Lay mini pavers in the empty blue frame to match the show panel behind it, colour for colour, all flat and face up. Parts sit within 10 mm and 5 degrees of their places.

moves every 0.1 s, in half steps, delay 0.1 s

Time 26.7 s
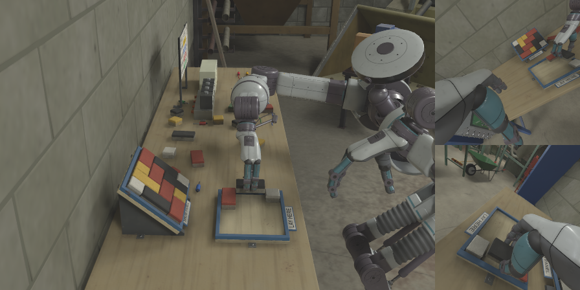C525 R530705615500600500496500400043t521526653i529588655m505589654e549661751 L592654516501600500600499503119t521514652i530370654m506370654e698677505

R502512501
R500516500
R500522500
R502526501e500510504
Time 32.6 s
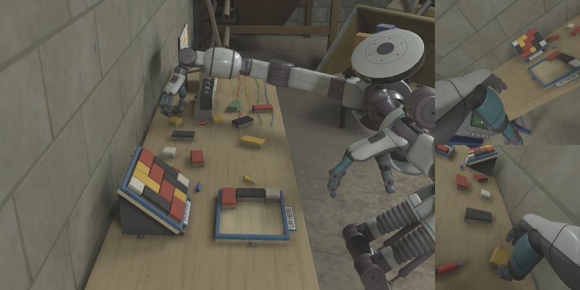C525 R450708785500600500440500420066t521515653i530601655m505601654e572669803 L592654516501600500600499503119t521514652i530370654m506370654e698678505

R502536501500498500500t500507500i500495500m501495500
R502548501t500506500m500495500
R500540500t500505500i500495500m500495500e507512505
R501528498t500504500i500495500m500495500
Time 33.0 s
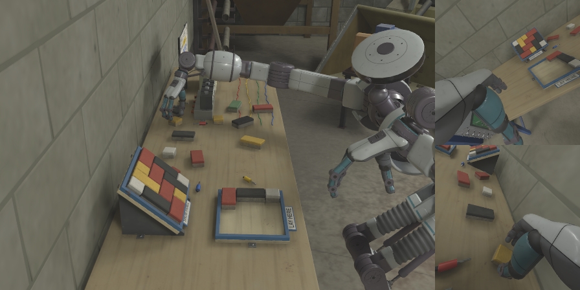C525 R450714785500600500440500420057t521520653i529597655m506597654e573672803 L592654516501600500600499503119t521514652i530370654m506370654e698678505

R501512498i500495500m500495500
Rt500504500i500494500m500495500
Rt500504500i500494500m500496500
Rt500504500i500494500m500496500
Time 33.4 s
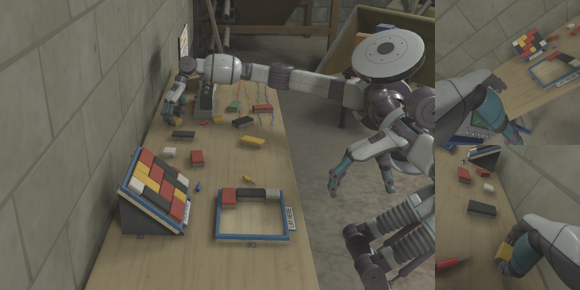C525 R451718785500600500440500420047t522524653i529591655m506592654e573673804 L592654516501600500600499503119t521514652i530370654m506370654e698677505

Rt500501500i500499500m500501500
Rt500508499i500495499m500499500
Rt501517497i500490498m500496499
R500498500t502523495i500485496m500493498
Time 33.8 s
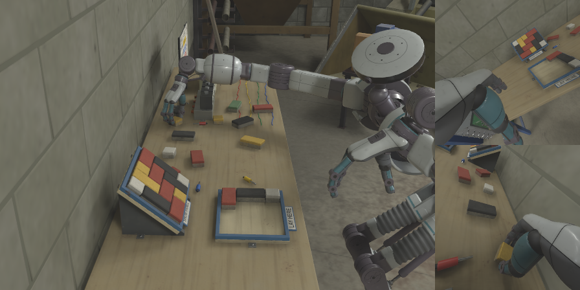C525 R451718785500600500440500420045t521525654i529589655m506590654e573673804 L592654516501600500600499503119t521514652i530370654m506370654e698677505

R500486500
R500470500t502522495i500484496m500492498
R500446496
R503432488500502500500
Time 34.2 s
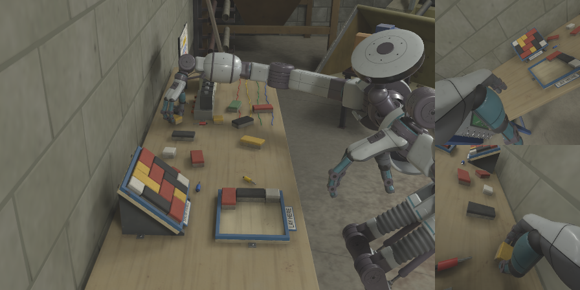C525 R451714785500600500440500420043t521526653i530588655m506589654e573672804 L592654516501600500600499503119t521514652i530370654m506370654e698677505

R513432458500506500500
R522444427502510501500e531476530
R530468402500514500500e533484535
R534484393500516500500e528492531
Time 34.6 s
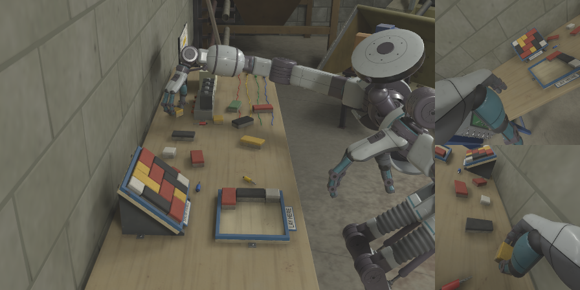C525 R453702775500600501436501423043t521526653i530588655m506589654e576667806 L592654516501600500600499503119t521514652i530370654m506370654e699677505

R535498387500516500500e521496522
R533498386497514501500e515490515
R535498387497514501500
R538502390498516499500
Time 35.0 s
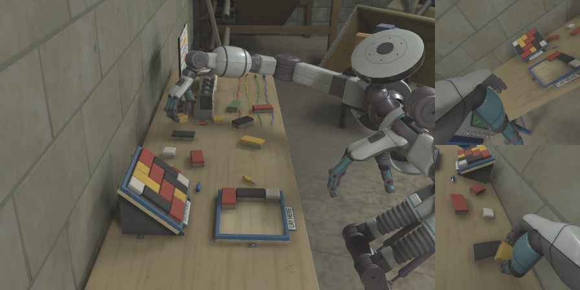C525 R460701752500600501428500431043t521526653i530588655m506589654e580664811 L592654516501600500600499503119t521514652i530370654m506370654e698677505

R535498387497516501500e494484493
R533498386497516501500
R535498387500516500500
R537500387500516500500e480486476
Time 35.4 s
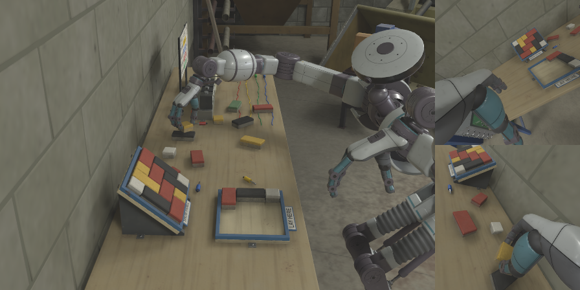C525 R468701728500600500420500440043t521526653i530588655m506589654e580662810 L592654516501600500600499503119t521514652i530370654m506370654e698677505

R535498387498514499500e476482470
R534498388498514499500e472480464
R534496388500516500500e470478459
R537500387500516500500e464478450
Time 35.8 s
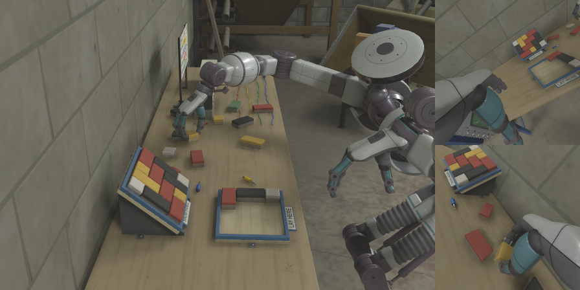C525 R475701705500600500414500449043t521526653i530588655m506589654e574658804 L592654516501600500600499503119t521514652i530370654m506370654e698678505

R535496385499516502500e462480445
R535498387499516502500e459482437
R534500388500516500500e461478434
R535498387500514500500e459480426
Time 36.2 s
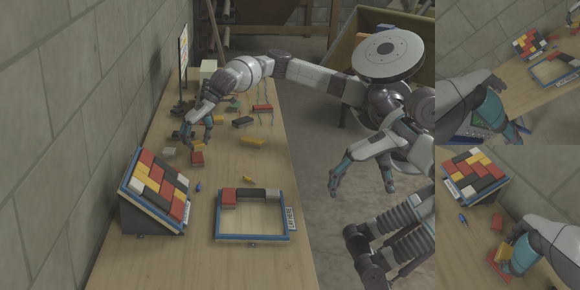C525 R482702682500600500409500460043t521526653i530588655m506589654e567654793 L592654516501600500600499503119t521514652i530370654m506370654e698678505

R535498387500514500500e460480420
R537500387500516500500e462478415
R535496387500516500500e463478408
R535498387500516500500e465482403
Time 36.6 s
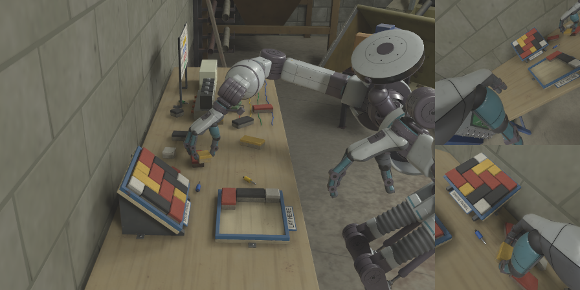C525 R490702656500600500404500472043t521526653i530588655m506589654e557649771 L592654516501600500600499503119t521514652i530370654m506370654e698677505

R534500388499516502500e469482398
R535498387499516502500e474480396
R534500388500514500500e477486390
R535496387500514500500e482486384
